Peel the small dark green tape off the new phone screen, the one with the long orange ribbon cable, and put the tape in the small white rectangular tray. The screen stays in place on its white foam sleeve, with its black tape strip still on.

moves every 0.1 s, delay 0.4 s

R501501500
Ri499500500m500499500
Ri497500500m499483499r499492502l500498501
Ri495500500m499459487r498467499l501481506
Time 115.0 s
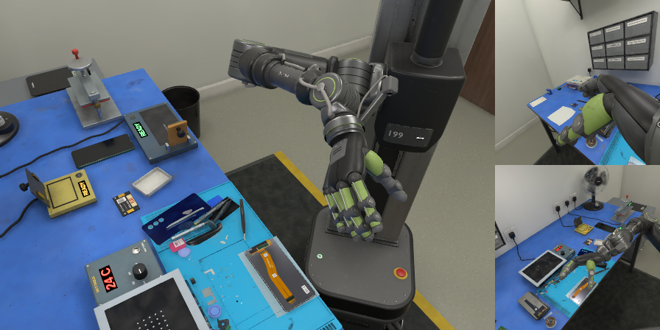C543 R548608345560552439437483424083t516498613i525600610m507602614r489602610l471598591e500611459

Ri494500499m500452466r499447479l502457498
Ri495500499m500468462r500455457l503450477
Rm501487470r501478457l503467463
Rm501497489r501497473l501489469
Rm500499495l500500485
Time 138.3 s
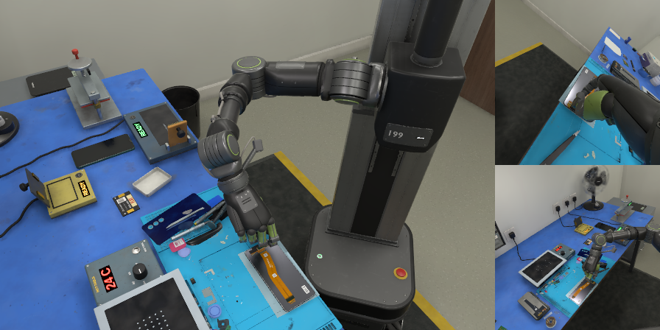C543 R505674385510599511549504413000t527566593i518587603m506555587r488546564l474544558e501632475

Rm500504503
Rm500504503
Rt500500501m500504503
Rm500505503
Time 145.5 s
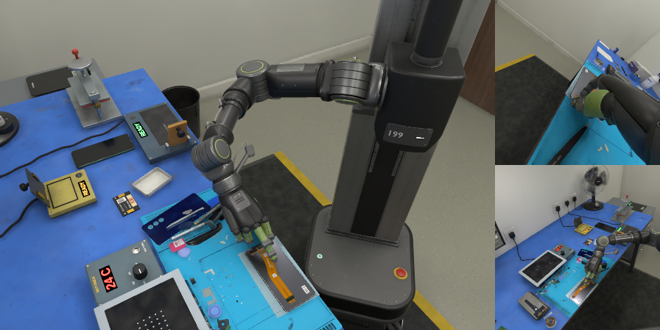C543 R504680387520598498549488414035t526559607i518586603m505633597r488546564l474544559e504638481

R501502500500500500500t500500499
Rt500500499
hold
hold
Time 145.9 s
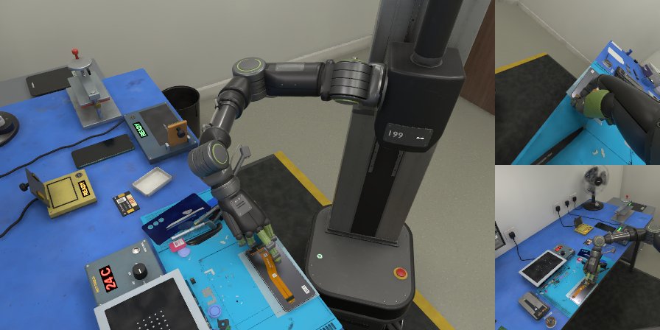C543 R504680387516599505558495419034t526560606i518586603m505633596r488546564l474544559e501634476

Rt500501500
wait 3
R501502500
Rt500499500
hold
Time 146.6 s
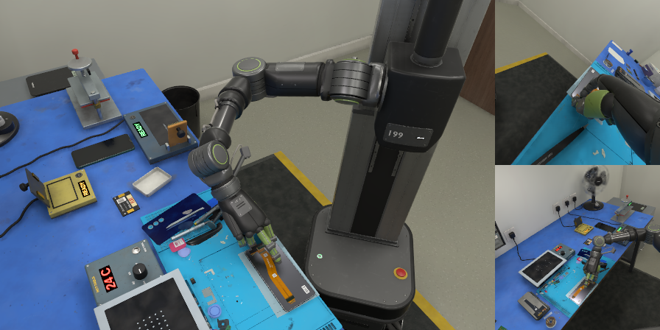C543 R504680387516599505558495419032t526561605i518586603m505633596r488546564l474544559e501633476

hold
R501501501496503503500
R501501502493505506500
R502501502494504505500t500501500
hold
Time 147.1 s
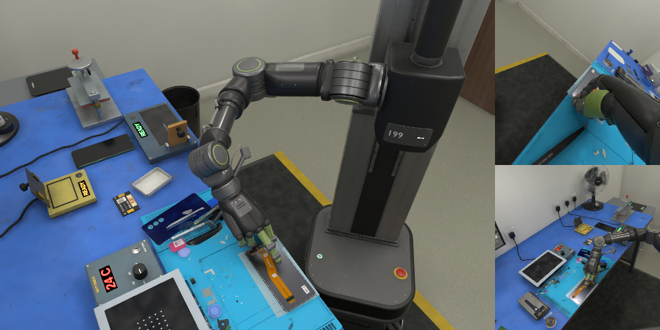C543 R504680387516599505558494419033t526561605i518586603m505633596r488546564l474544559e501634476

hold
hold
hold
Rt501503498
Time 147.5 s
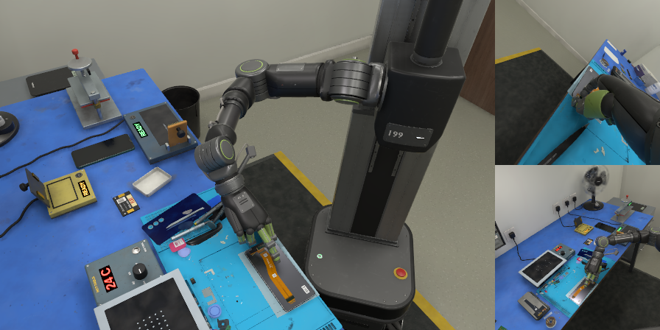C543 R504680387511599498554492416033t526561605i518586603m505633596r488546564l474544559e504638481

hold
hold
hold
Rt500501499
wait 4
Rt500496503
hold
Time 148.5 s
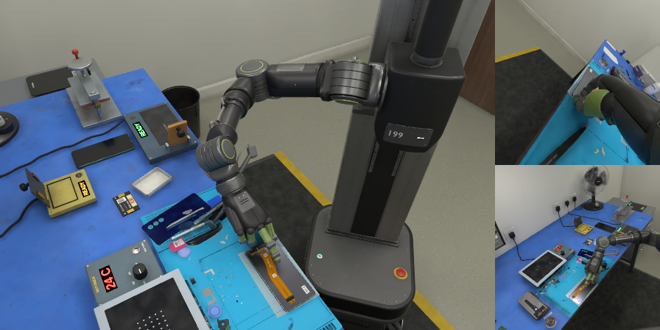C543 R504680387511599497554492416029t527565602i518586603m505634596r488546564l474544559e504638481

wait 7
Rm500500501
hold
Rm501500500
Rm500501499
hold
hold
Rt499500500i501499501
hold
hold
hold
hold
hold
hold
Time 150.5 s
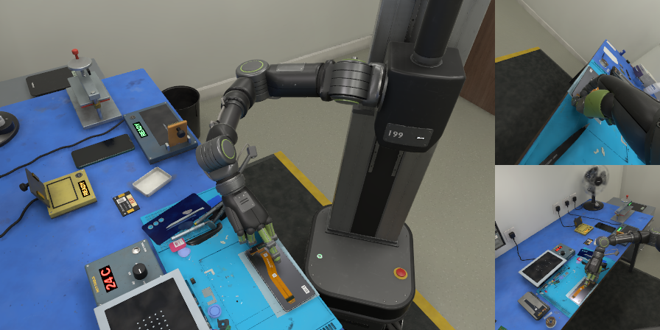C543 R504680387511599497554492416033t526561605i519586604m505635596r488546564l474544559e504638481

hold
hold
hold
hold
R500502500
hold
hold
hold
hold
hold
Ri501499501
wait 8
R501498500t500497502m500503498
R501493500501500501500
R501486499505500502500m500503498
R501482498509499503500m500503497
R500487498508499503500
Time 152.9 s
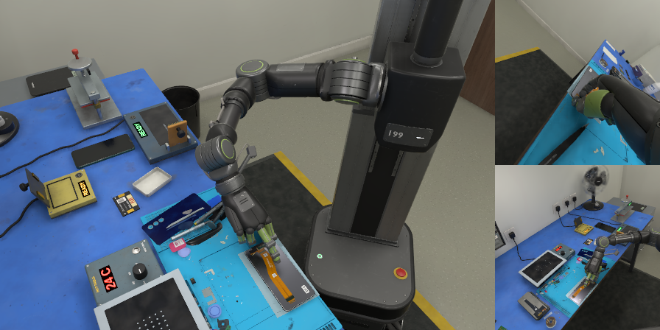C543 R504680387511599497554492416033t526561605i519586604m505635596r488546564l474544559e504638481

R500495499
hold
hold
hold
